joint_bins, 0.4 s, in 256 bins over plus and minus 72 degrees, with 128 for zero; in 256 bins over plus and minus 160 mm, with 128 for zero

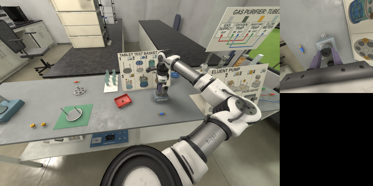R joints 64 96 -82 100 -82 97 -56, 734 -115 116, 0 0 -100, 100 6 0, 33. Torso joints 601. Base. Camera 250 3 558, 70 2 -72, 3 -100 0

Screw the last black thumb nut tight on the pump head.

128 125 130 128 125 131 38 76 128 128 128 128
